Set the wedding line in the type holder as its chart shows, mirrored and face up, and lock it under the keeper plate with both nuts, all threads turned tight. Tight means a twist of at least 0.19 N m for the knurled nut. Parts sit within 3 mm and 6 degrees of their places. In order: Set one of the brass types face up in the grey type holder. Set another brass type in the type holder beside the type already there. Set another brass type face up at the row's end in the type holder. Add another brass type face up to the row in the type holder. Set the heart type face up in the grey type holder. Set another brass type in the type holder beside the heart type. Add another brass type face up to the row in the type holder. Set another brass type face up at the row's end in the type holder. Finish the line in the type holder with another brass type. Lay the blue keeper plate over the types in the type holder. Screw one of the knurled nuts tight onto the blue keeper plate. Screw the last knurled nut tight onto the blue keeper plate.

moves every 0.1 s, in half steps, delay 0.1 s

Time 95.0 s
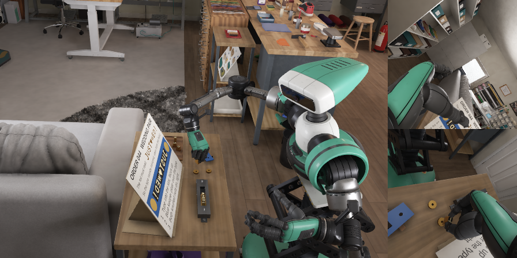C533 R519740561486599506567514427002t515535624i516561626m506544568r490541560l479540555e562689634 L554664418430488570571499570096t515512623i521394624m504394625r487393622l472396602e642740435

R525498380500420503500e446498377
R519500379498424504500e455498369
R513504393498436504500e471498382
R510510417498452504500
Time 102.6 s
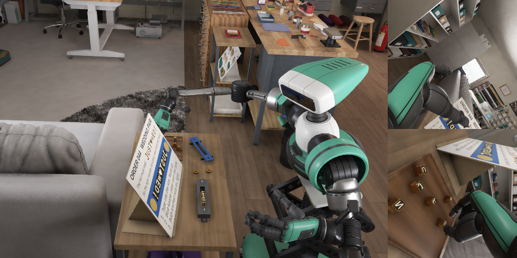C533 R468745608450586497508501400010t515529625i515565626m506544574r490540566l479539559e569696641 L554664418430488571571499570096t515512623i521394624m504394625r487393622l472396602e642740435

R486508499498496501500
R483514499
R489520499499498498500
R496522498
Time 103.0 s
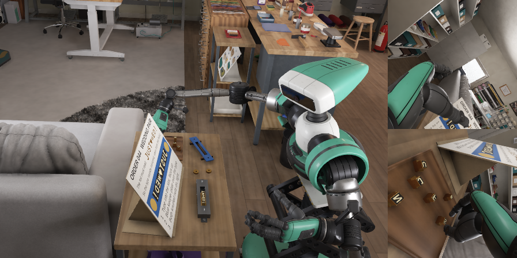C533 R465747608449586495510501401010t515529625i515565626m506544574r490540566l479539559e566697638 L554664418430488570571499570096t515512623i521394624m504394625r487393622l472396602e642740435

R500518500e500498497
R500510500t500503500i500496500e500496500
R501502502t500506500i501493500
hold
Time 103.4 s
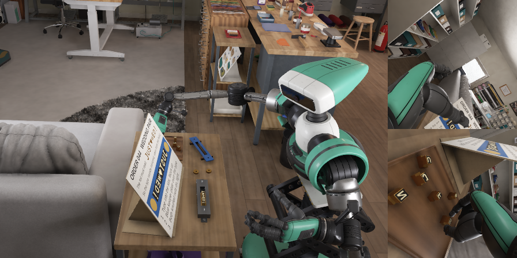C533 R465750608450586495510500401009t515530625i515565626m506544574r490540566l479539559e565698636 L554664418430488571571499570096t515512623i521394624m504394625r487393622l472396602e642740435

Rt500505500i501493500
Rt500502499i500496499
Rt500505498i500494498m500500498r500500498l500500499
R500498500m500500497r500500497l500500498
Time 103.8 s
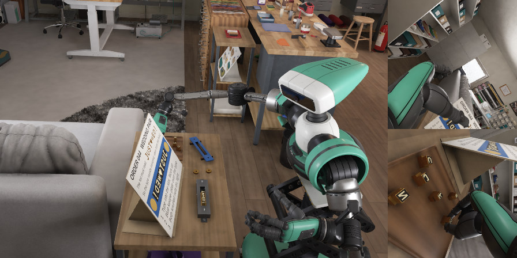C533 R465750608450586495510500401003t515533625i516559627m506544574r490540566l479539559e565698636 L554664418430488571571499570096t515512623i521394624m504394625r487393622l472396602e642740434

R500494500t500508498i501493498m500500497l500500497
R500486500t500507499m500500497r500500497
R500472500
R500462500m500500498r500501498l500501499
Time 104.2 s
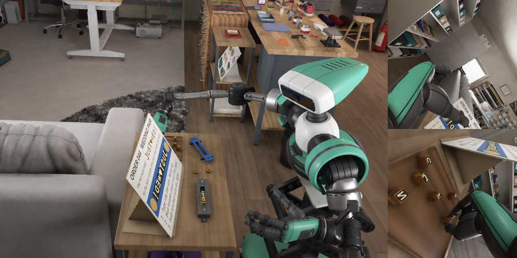C533 R465749608450587495510500401002t515534625i516559626m506544571r490540563l479539557e565697637 L554664418430488571571499570096t515512623i521394624m504394625r487393622l472396602e642740434

R504460499501498502500
R512468495501496502500
R535480480501488502500
R562490462503476500500
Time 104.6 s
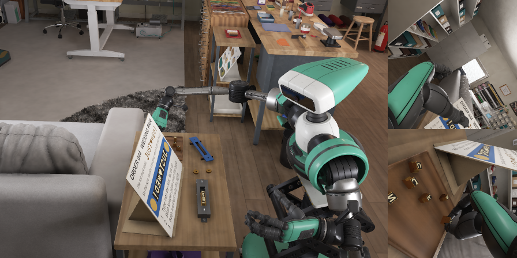C533 R466742608449586495512501401003t515534625i516559626m507544569r490541561l478540555e566695639 L554664418430488571571499570096t515512623i521394624m504394625r487393622l472396602e642740434

R592496441504462502500
R613498425503452503500e543494540
R619498414504446505500e536492532
R614498408504444505500e521496518
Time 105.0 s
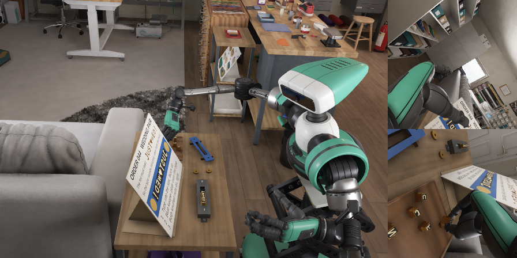C533 R483741595450585485536504407003t515534625i516559626m507544569r490541561l478540555e574694647 L554664418430488571571499570096t515512623i521394624m504394625r487393622l472396602e642740435

R604500403501444504500e507504505
R593498403501444504500e491504492
R585498399501444504500e476506479
R575500397501444504500e464510468
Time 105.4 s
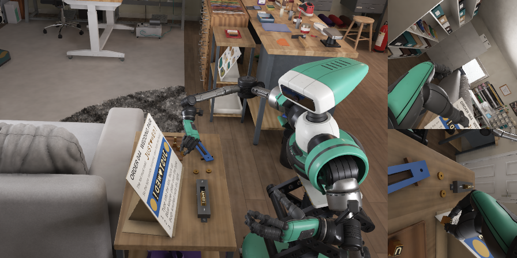C533 R505740574456584468569509428003t515534625i516559626m507544569r490541561l478540555e577694649 L554664418430488571571499570096t515512623i521394624m504394625r487393622l472396602e642740434

R563498396500444506500e455510455
R552500396500444506500e447512443
R541496392498446507500e440510428
R532500394498448507500t502507498m500500499l500500499e440510417
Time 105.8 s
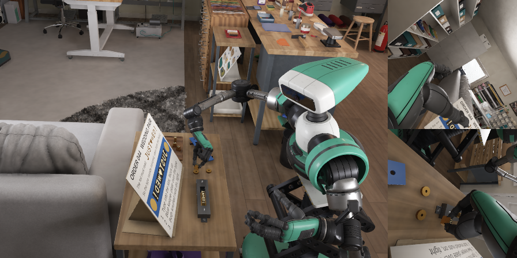C533 R519740552468582453591514461003t515534625i516559626m507544569r490541561l478540555e567696640 L554664418430488570571499570096t515512623i521394624m504394625r487393622l472396602e642740435

R520502405497454505500e447508416
R514506422498462504500
R508512448500474503500
R502508472497486503500
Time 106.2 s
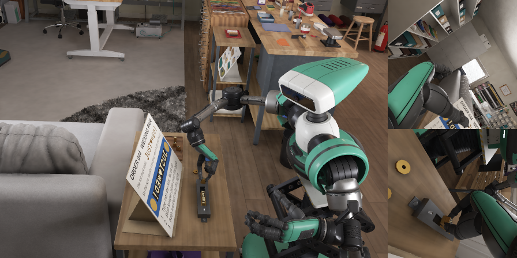C533 R524741531483581444598517494002t516534625i516559626m507544568r490541561l478540555e556698623 L554664418430488570571499570096t515512623i521394624m504394625r487393622l472396602e642740435

R502506490
hold
R500500500
hold
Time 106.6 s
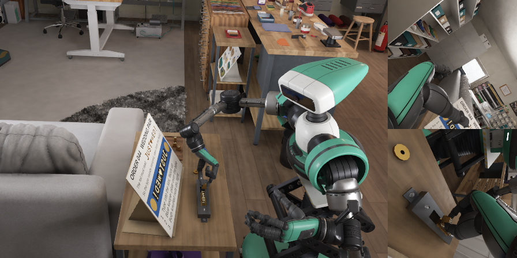C533 R525743527485580442598518500002t516534625i516559626m507544568r490541561l478540555e554699619 L554664418430488571571499570096t515512623i521394624m504394625r487393622l472396602e642740434

hold
hold
hold
R500502500501496502500
R499506498500492503500
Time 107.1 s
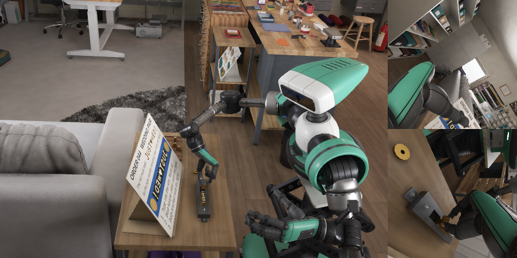C533 R524743527485580442598518500002t516534625i516559626m507544568r490541561l478540555e554699619 L554664418430488571571499570096t515512623i521394624m504394625r487393622l472396602e642740434

R499508498t499507498
R499510498
R500510500
R500510500
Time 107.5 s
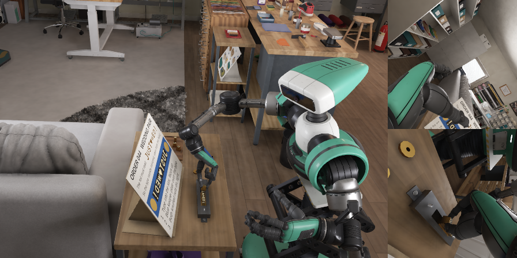C533 R524745527486580441598519503002t515534625i516559626m507544568r490541561l478540555e554700618 L554664418430488571571499570096t515512623i521394624m504394625r487393622l472396602e642740434

R498508501
R497508500
R500506500
hold
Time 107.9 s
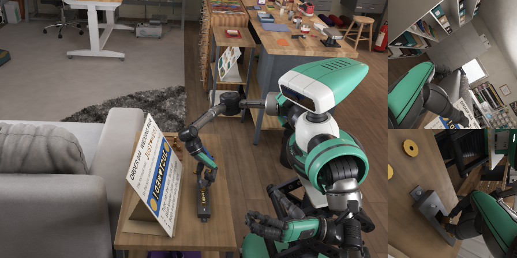C533 R524747527486580441598519503002t514534625i516559626m507544568r490541561l478540555e554701617 L554664418430488571571499570096t515512623i521394624m504394625r487393622l472396602e642740434

R503500500
R501500502500498497500
R500502500501498492500
R496504498501500486500t502507498
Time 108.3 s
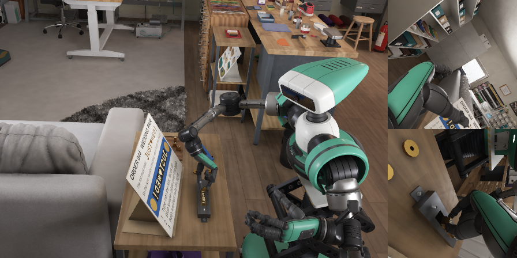C533 R524747527488580441598518504002t514534625i516559626m507544568r490541561l478540555e554701617 L554664418430488571571499570096t515512623i521394624m504394625r487393622l472396602e642740434

R495504497501500483500
R495506497500500484500
R496506495499500487500
R498506494501500489500e494498481
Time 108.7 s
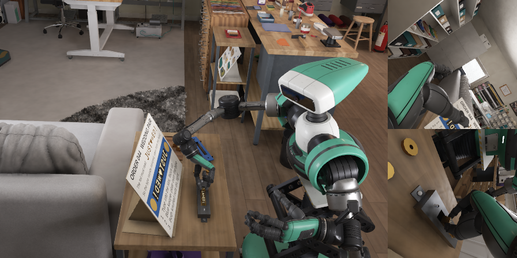C533 R523748526497581441600507504002t515534625i516558626m507544568r490541561l478540555e553703613 L554664418430488570571499570096t515512623i521394624m504394625r487393622l472396602e642740434

R499502493508500493500
R499500496513500497500
R500500497510500499500
hold
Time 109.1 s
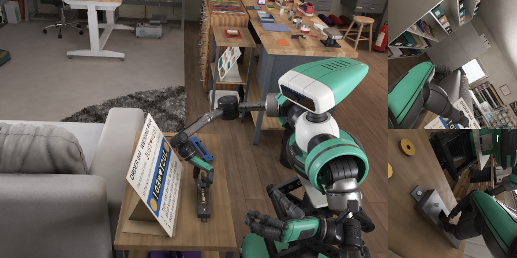C533 R523749526501584446600501504002t516534625i516558626m507544568r490541561l478540555e552702609 L554664418430488571571499570096t515512623i521394624m504394625r487393622l472396602e642740434

hold
Rt500505499i501495499
Rt500502500i500498500
Rt500499500i500501500
Rt500499500
Rt500498499i500502499
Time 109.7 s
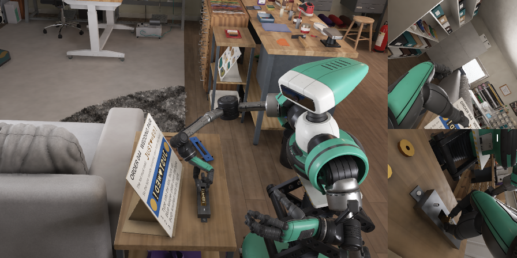C533 R523749526501585447600502504004t516533625i516559627m507544568r490541561l478540555e551701608 L554664418430488571571499570096t515512623i521394624m504394625r487393622l472396602e642740434

Rt500498500i500503500
Rt500495500i499507500m500500501r500500501l500500501
Ri499505500m500500502r500500502l500499502
Rt499498500m500499504r500499503l501499503
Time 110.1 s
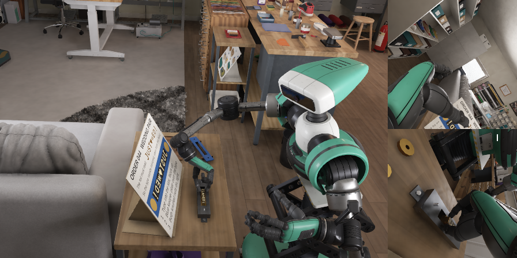C533 R523749525501584447600502504008t516530625i516562626m507544568r490541561l478540555e551701608 L554664418430488570571499570096t515512623i521394624m504394625r487393622l472396602e642740434

Rr500499503l501499503
Rm500500503r500500502
R500496500i500499500r500500502l500500502
R500492500m500501502
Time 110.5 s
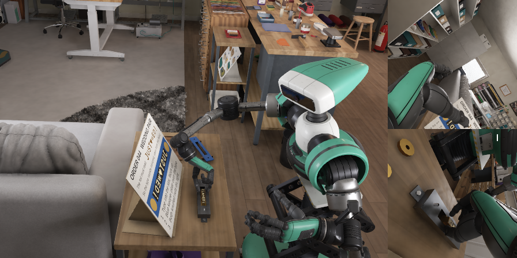C533 R523749525501585447600502504011t515528625i515566626m507543573r490540565l479539558e551701608 L554664418430488571571499570096t515512623i521394624m504394625r487393622l472396602e642740434

R501482502500502500500
R501476504502508499500
R500478516504522499500
R498484528508540501500
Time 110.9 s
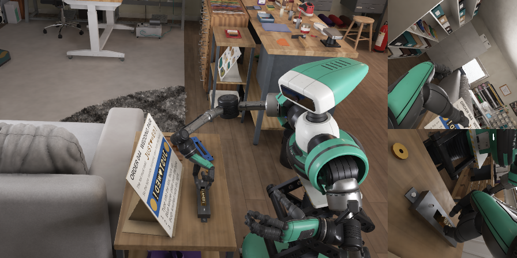C533 R523746526499585447600501500011t515528625i515565626m507544574r490540566l479539559e552700609 L554664418430488571571499570096t515512623i521394624m504394625r487393622l472396602e642740434

R496492544513564499500e529486584
R492496555514582495500e540482598
R490496562516590491500e549480595
R487496562516592488500e550478584
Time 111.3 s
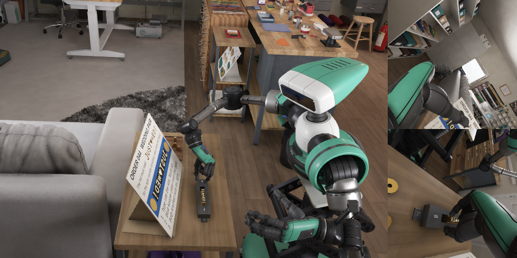C533 R521744536478590462588502452011t515528625i515565626m507544574r490540566l479539559e558698626 L554664418430488571571499570096t515512623i521394624m504394625r487393622l472396602e642740435

R485494561514594485500e549474574
R483498563510594484500e548474564
R480496562507594483500
R478496562505594482500
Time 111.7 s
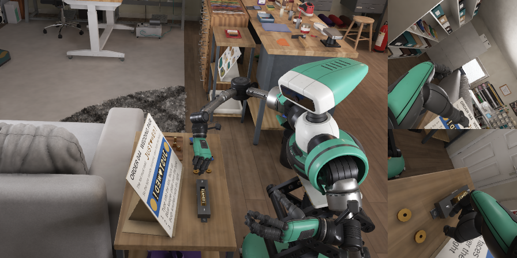C533 R517744551471595489538501407011t515528625i515565626m507544574r490540566l479539559e568692641 L554664418430488571571499570096t515512623i521394624m504394625r487393622l472396602e642741434

R476496564501594480500
R475496565498596480500
R472496565496596480500
R470496566491594481500e533488522
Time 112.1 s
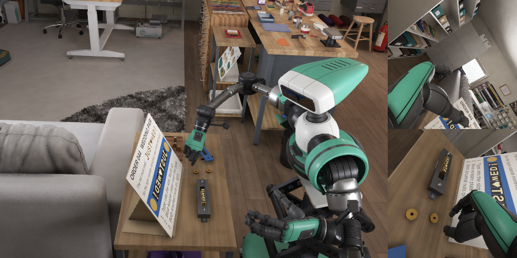C533 R513743565484599506469501405011t515528625i515565626m507544574r490540566l479539559e577689650 L554664418430488571571499570096t515512623i521394624m504394625r487393622l472396602e642740434

R470498569488594484500e531488520
R468498570488596486500
R468500570487596488500
R467496572484594490500
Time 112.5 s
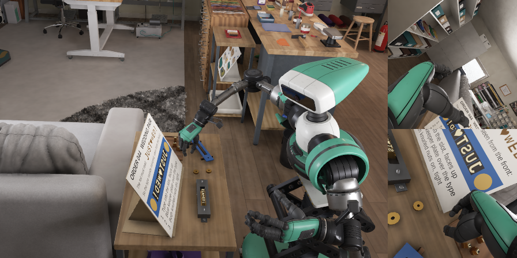C533 R507743580499600502415500447011t515528625i515565626m507544574r490540566l479539559e584687654 L554664418430488570571499570096t515512623i521394624m504394625r487393622l472396602e642740435

R467498572482594495500
R468500570482594497500
R473502563484586500500
R477504552487572503500e500500500
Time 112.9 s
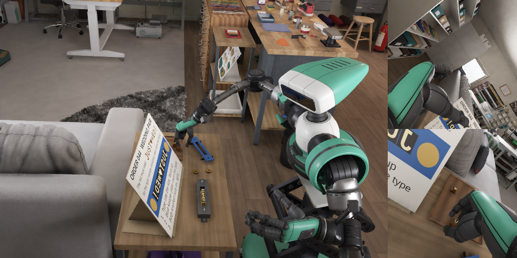C533 R501742594499599487401500512011t515528625i515565626m507544574r490540566l479539559e588688656 L554664418430488571571499570096t515512623i521394624m504394625r487393622l472396602e642740435

R483510536491548502500e495498497
R490514519496528501500
R497514508
R498508501
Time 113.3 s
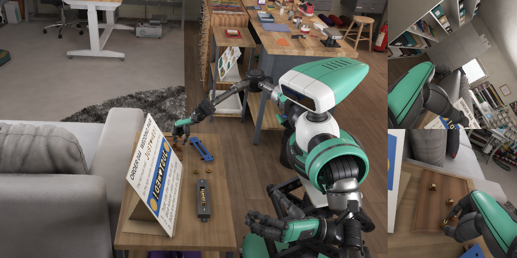C533 R497745601492598483409500542011t515528625i515565626m507544574r490540566l479539559e588688656 L554664418430488570571499570096t515512623i521394624m504394625r487393622l472396602e642740435

R500502500500500500500
hold
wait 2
R499500498
hold
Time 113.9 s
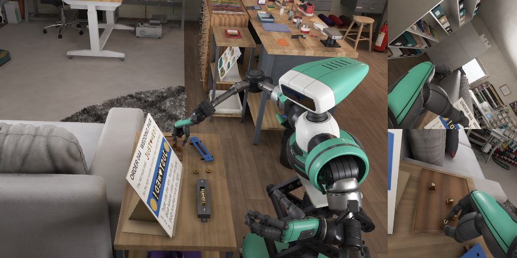C533 R497745601492598483409500542011t515528625i515565626m507544574r490540566l479539559e587688656 L554664418430488571571499570096t515512623i521394624m504394625r487393622l472396602e642740435

R497506497500502500500
R497514497
R497522497
R499524498
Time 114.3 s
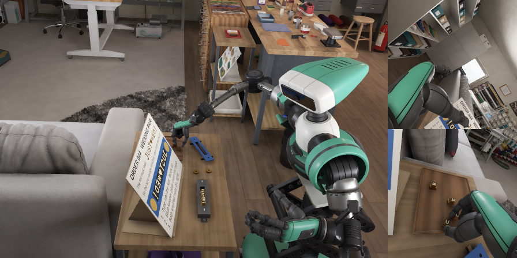C533 R497747600492598483410500543011t515528625i515565626m507544574r490540566l479539559e586689655 L554664418430488571571499570096t515512623i521394624m504394625r487393622l472396602e642740435

R500518500
R501508502t500504500i500496500
Rt500507500i501493500
Ri501493500
